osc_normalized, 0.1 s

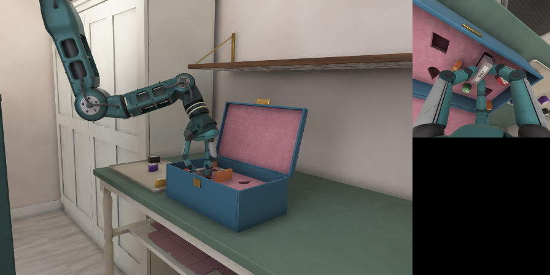R 413 -237 105, 9 3 -100, -9 100 3, 25, tips 0 -18 154, 19 11 153, -19 11 154. Base. Camera -91 -983 349, 56 81 -17, 83 -56 2

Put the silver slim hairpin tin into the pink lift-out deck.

[0.001, -0.001, -0.008, 0.000, 0.000, 0.000, 0.86, 0.000, 0.000, 0.000, 0.000, 0.000, 0.000, 0.000, 0.000, 0.000, 0.000, 0.000, 0.000]
